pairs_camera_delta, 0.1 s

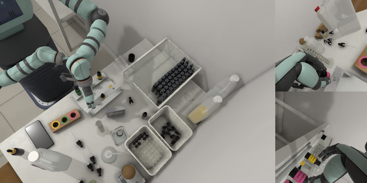R -285 -107 943, 63 77 8, 72 -61 33, 54, tips 12 6 104, 20 73 105, 5 73 105. L -220 51 828, -9 38 92, -42 -85 31, 15, tips 14 -25 104, 20 -52 105, 6 -52 105. Base. Camera 928, 9 -38 -92

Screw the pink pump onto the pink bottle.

R: position x=+0 y=+0 z=+0 grip=+1 thumb thumb_x=+0 thumb_y=+0 thumb_z=+0 index index_x=+0 index_y=+0 index_z=+0 middle middle_x=+0 middle_y=-1 middle_z=+0 | L: position x=+2 y=-17 z=-36 rotation rx=+0.1 ry=-0.2 rz=-0.4 grip=-15 thumb thumb_x=+0 thumb_y=-7 thumb_z=-2 index index_x=-1 index_y=+3 index_z=-1 middle middle_x=+0 middle_y=+5 middle_z=-2 | base forward=+0 left=+0 turn_left=+0.0
